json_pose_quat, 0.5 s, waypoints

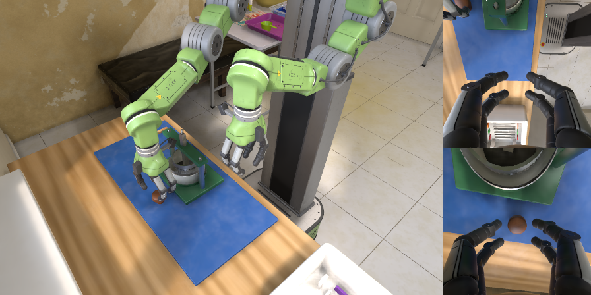R 585 18 76, 0 0 -100, -20 98 0, 50, tips 18 -33 147, 18 33 146, -18 33 147, -18 -33 146. L 418 201 214, 0 0 -100, -100 1 0, 30, tips 19 23 147, 18 -23 147, -18 -23 147, -18 23 146. Base. Camera 813 587 770, -47 -57 -68, -77 64 0
{"right": {"position": [0.585, 0.018, 0.076], "rotation": [0.001, -0.099, 0.995, 0.000], "gripper": 0.050, "thumb": [0.018, -0.033, 0.147], "index": [0.018, 0.033, 0.146], "middle": [-0.018, 0.033, 0.147], "ring": [-0.018, -0.033, 0.146]}, "left": {"position": [0.418, 0.201, 0.214], "rotation": [0.002, 0.705, -0.709, 0.001], "gripper": 0.030, "thumb": [0.019, 0.023, 0.147], "index": [0.018, -0.023, 0.147], "middle": [-0.018, -0.023, 0.147], "ring": [-0.018, 0.023, 0.146]}, "base": [0.000, 0.000, 0.000]}

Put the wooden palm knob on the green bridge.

{"right": {"position": [0.586, 0.018, 0.050], "gripper": 0.028, "thumb": [0.018, -0.020, 0.147], "index": [0.018, 0.021, 0.146], "middle": [-0.018, 0.021, 0.147], "ring": [-0.018, -0.020, 0.146]}, "left": {"thumb": [0.019, 0.023, 0.146]}}
